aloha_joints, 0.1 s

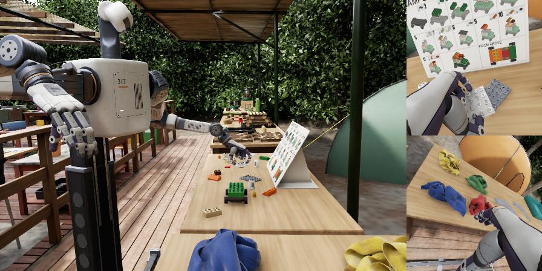R joints 83 115 -72 131 -92 61 -160, 359 -450 356, 0 0 -100, 100 0 0, 96, tips 15 -12 123, 21 106 124, 4 106 125, -13 107 122, -28 104 102. L joints -49 42 40 101 63 -38 24, 316 592 71, 23 -27 -93, -76 -65 1, 36, tips 15 -12 112, 16 -81 111, 6 -45 63, -10 -42 56, -22 -41 51. Torso joints 731. Base. Camera 905 -874 468, -48 87 -15, 88 48 -4
[-0.852, 0.737, 0.704, 1.762, 1.096, -0.662, 0.423, 0.38, 0.015, -0.012, 0.112, 0.016, -0.081, 0.111, 0.006, -0.045, 0.063, -0.010, -0.042, 0.056, -0.022, -0.041, 0.051, 1.443, 2.006, -1.261, 2.292, -1.609, 1.066, -2.796, 1.00, 0.015, -0.012, 0.123, 0.021, 0.106, 0.124, 0.004, 0.106, 0.125, -0.013, 0.107, 0.122, -0.028, 0.104, 0.102, 0.731, 0.000, 0.000, 0.000]

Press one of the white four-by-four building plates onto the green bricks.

[-0.808, 0.702, 0.622, 1.924, 0.930, -0.724, 0.541, 0.22, 0.015, -0.024, 0.110, 0.017, -0.070, 0.108, 0.006, -0.045, 0.063, -0.010, -0.042, 0.057, -0.021, -0.041, 0.051, 1.443, 2.006, -1.262, 2.292, -1.609, 1.066, -2.796, 1.00, 0.015, -0.012, 0.123, 0.021, 0.106, 0.124, 0.004, 0.106, 0.125, -0.013, 0.107, 0.122, -0.028, 0.104, 0.102, 0.731, 0.000, 0.000, 0.000]
